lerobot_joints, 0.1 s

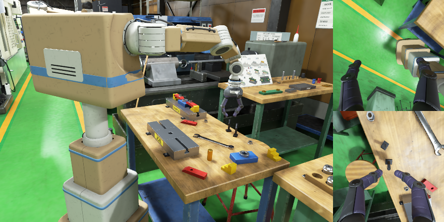R joints 92 33 -126 45 -64 25 -17, 478 -456 97, 0 0 -100, -56 83 0, 27, tips 0 -22 146, 0 21 147. L joints 132 59 -130 118 -79 17 -127, 325 399 241, 0 0 -100, 0 -100 0, 126, tips 0 75 146, 0 -74 147. Torso joints 611. Base. Camera -642 -706 520, 82 46 -35, 49 -87 1
{"right_j1.pos": 91.8, "right_j2.pos": 33.4, "right_j3.pos": -126.1, "right_j4.pos": 45.2, "right_j5.pos": -64.2, "right_j6.pos": 25.0, "right_j7.pos": -17.0, "right_grip.pos": 21, "right_thumb_x.pos": 0.0, "right_thumb_y.pos": -22.0, "right_thumb_z.pos": 146.2, "right_index_x.pos": 0.0, "right_index_y.pos": 21.5, "right_index_z.pos": 146.7, "left_j1.pos": 132.4, "left_j2.pos": 59.4, "left_j3.pos": -129.5, "left_j4.pos": 118.2, "left_j5.pos": -78.8, "left_j6.pos": 16.7, "left_j7.pos": -126.7, "left_grip.pos": 100, "left_thumb_x.pos": 0.0, "left_thumb_y.pos": 74.6, "left_thumb_z.pos": 146.0, "left_index_x.pos": 0.0, "left_index_y.pos": -74.0, "left_index_z.pos": 146.6, "t1.pos": 611.4, "forward.pos": 0.0, "left.pos": 0.0, "turn_left.pos": 0.0}

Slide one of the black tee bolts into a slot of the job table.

{"right_j1.pos": 89.9, "right_j2.pos": 32.6, "right_j3.pos": -126.3, "right_j4.pos": 43.6, "right_j5.pos": -62.9, "right_j6.pos": 25.2, "right_j7.pos": -17.0, "right_grip.pos": 22, "right_thumb_x.pos": 0.0, "right_thumb_y.pos": -22.2, "right_thumb_z.pos": 146.2, "right_index_x.pos": 0.0, "right_index_y.pos": 21.9, "right_index_z.pos": 146.3, "left_j1.pos": 132.4, "left_j2.pos": 59.4, "left_j3.pos": -129.5, "left_j4.pos": 118.2, "left_j5.pos": -78.8, "left_j6.pos": 16.7, "left_j7.pos": -126.7, "left_grip.pos": 100, "left_thumb_x.pos": 0.0, "left_thumb_y.pos": 74.6, "left_thumb_z.pos": 146.0, "left_index_x.pos": 0.0, "left_index_y.pos": -74.0, "left_index_z.pos": 146.6, "t1.pos": 611.3, "forward.pos": 0.0, "left.pos": 0.0, "turn_left.pos": 0.0}
